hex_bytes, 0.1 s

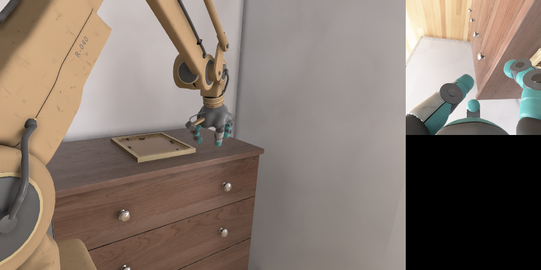R 53 233 850, 14 95 28, -29 -24 93, 54, tips 0 -11 120, 49 28 120, -40 23 120. Camera 340, 1 25 97, 100 -5 0

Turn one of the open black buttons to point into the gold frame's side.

8799528567C77CE850972800800800800800800800800800
